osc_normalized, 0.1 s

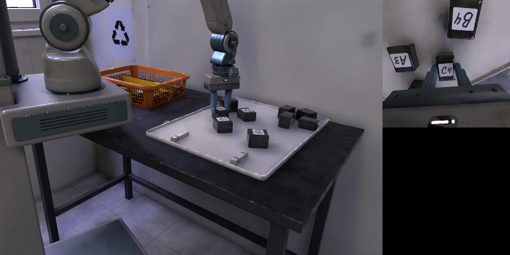R 500 -108 41, 0 0 -100, -97 23 0, 38. Base. Camera -158 -853 379, 54 75 -38, 82 -58 3

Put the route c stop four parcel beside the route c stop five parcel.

[0.000, 0.000, 0.103, 0.000, 0.000, 0.000, 0.39, 0.000, 0.000, 0.000]
